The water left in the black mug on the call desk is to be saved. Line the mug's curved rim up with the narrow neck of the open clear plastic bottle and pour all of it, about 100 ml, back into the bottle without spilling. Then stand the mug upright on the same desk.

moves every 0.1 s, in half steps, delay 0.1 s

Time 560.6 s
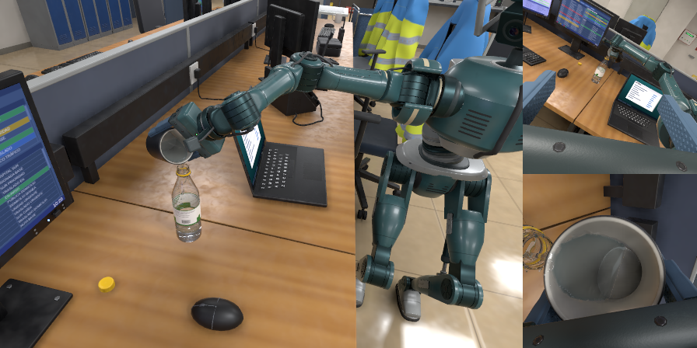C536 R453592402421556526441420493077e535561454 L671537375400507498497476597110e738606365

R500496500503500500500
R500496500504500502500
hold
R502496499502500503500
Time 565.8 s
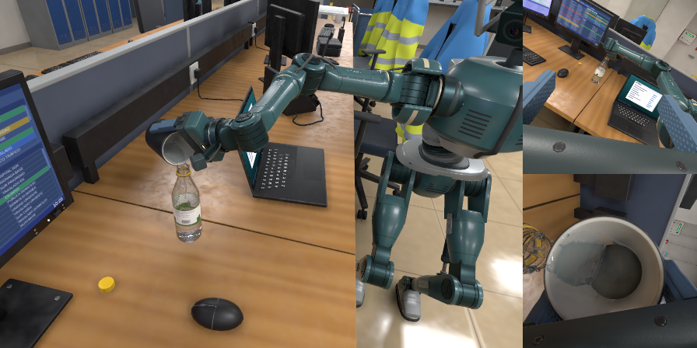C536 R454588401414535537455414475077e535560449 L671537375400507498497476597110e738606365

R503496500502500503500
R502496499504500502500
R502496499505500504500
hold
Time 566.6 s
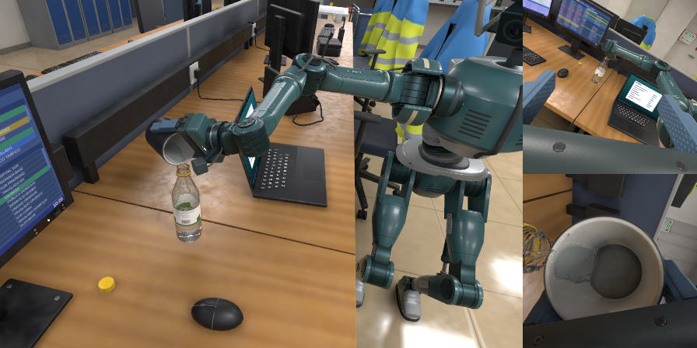C536 R455587401412529538459414471077e535560448 L671537375400507498497476597110e738606365

R502494499505500504500
R502494499503500505500
R502496499503500505500
R502496496506500505500
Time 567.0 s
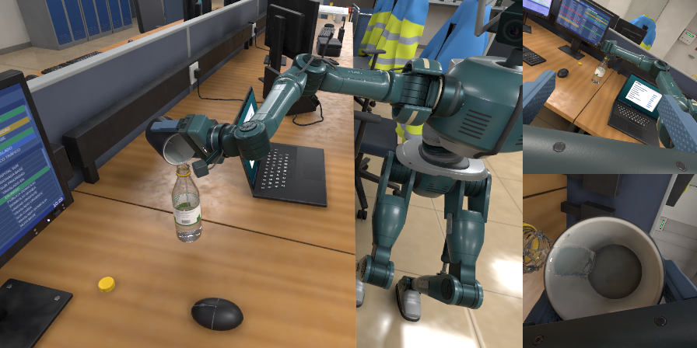C536 R455586401411525539461413468077e535560447 L671537375400507498497476597110e738606365

R502494496508500504500
R502492499509500506500
R503492500507500507500
R503494498507500507500
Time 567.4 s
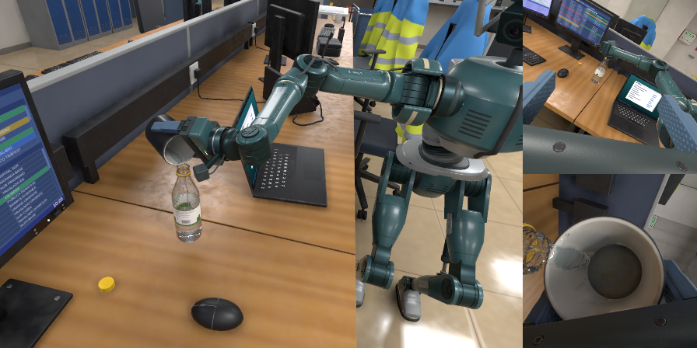C536 R455585400411519540465414463077e536560446 L671537375400507498497476597110e738606365

R504494495509500506500
R502494496510500508500
R503494498507500507500
hold
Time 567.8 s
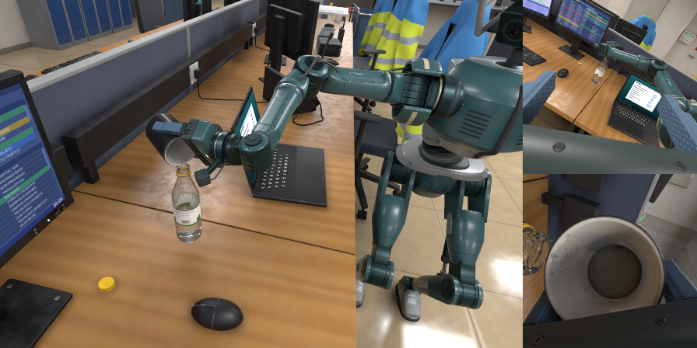C536 R456584400410512541469415458077e536560444 L671537375400507498497476597110e738606365

hold
hold
hold
hold
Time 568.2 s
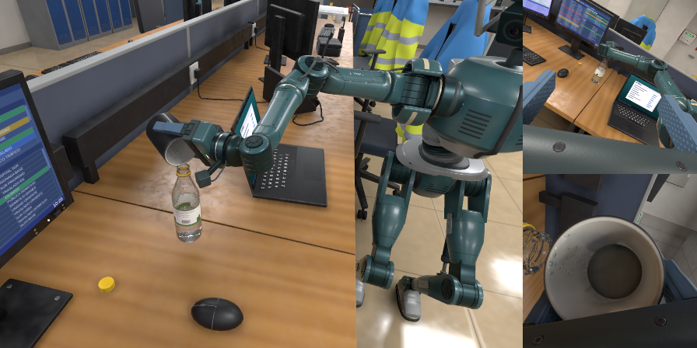C536 R456584399410511541470415457077e536561444 L671537375400507498497476597110e738606365

R498492501498500497500
R500486503493500493500
R502478503484502487500
R506474501479502483500
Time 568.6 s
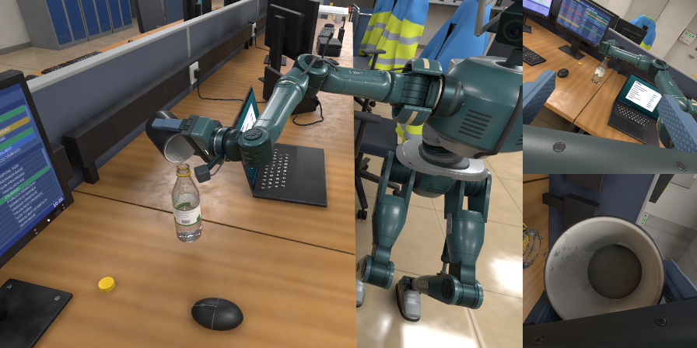C536 R456582400410517541466414461077e536560445 L671537375400507498497476597110e738606365

R511470495475504481500
R517470493472506481500
R522472489471508479500
R527478486471510479500
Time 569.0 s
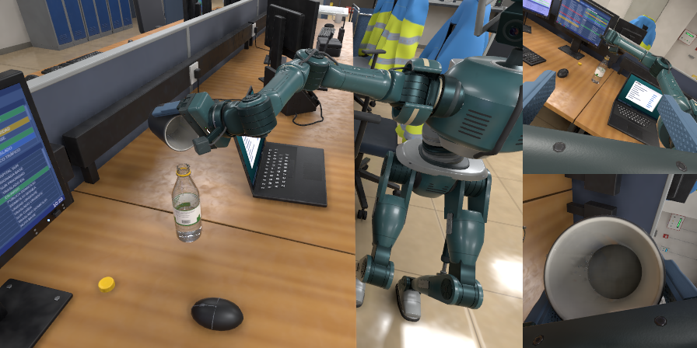C536 R458576399416538539452414480077e536557447 L671537375400507498497476597110e738606365

R532482483472512481500
R538488481473512482500
R543494477471514483500
R545502473471516483500
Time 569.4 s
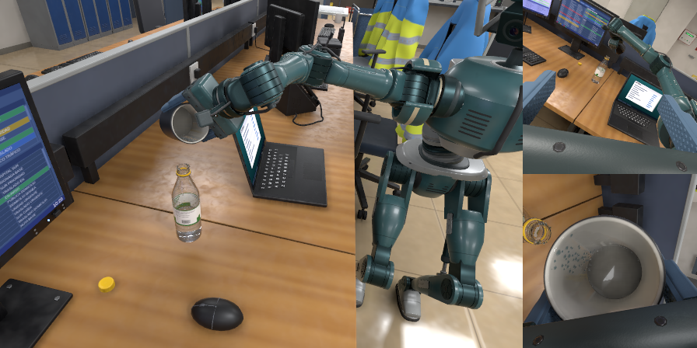C536 R466574396426558535439421503077e537554445 L671537375400507498497476597110e738606365

R546508472472516485500
R549512473472518485500
R553514470471518486500
R553516468472518488500e502494496
